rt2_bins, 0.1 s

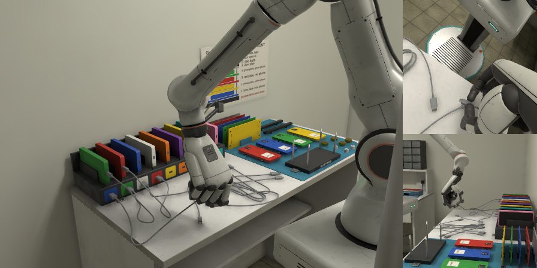R 439 195 63, 40 5 -92, -91 -14 -40, 0, tips 24 52 154, 27 79 157, 9 64 89, -15 61 80, -31 59 72. Base. Camera -317 684 572, 79 -51 -34, -55 -84 -2

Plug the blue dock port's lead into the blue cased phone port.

0 134 131 132 136 120 137 254 128 128 128 128 128 128 128 128 128 128 128 128 128 128 128 128 128 128
